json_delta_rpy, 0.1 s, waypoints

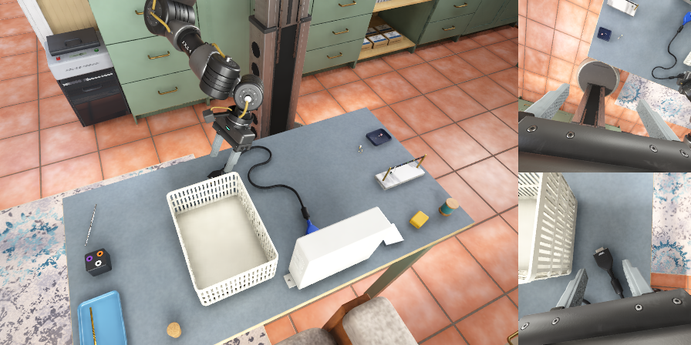R 326 -481 64, 6 -46 -89, -99 -14 0, 58. L 316 -13 465, 0 0 -100, 0 -100 0, 110. Camera 838 -693 730, -51 33 -80, 52 85 3

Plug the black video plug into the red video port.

{"right": {"position": {"x": 1.0, "y": -0.9, "z": -2.2}, "rotation": {"roll": -0.3, "pitch": 0.0, "yaw": 0.4}}, "left": {"position": {"x": 0.9, "y": 0.1, "z": -0.2}}}
